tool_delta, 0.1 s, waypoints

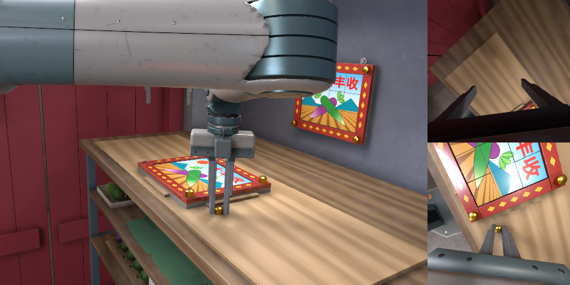R 26 326 738, 0 100 0, 100 0 2, 19. L -151 177 1288, 1 100 0, 100 -1 1, 128. Base. Camera 350, 1 24 97, 100 -4 0

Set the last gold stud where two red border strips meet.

R503498472501500501482 L500499500501500500501 B499500500
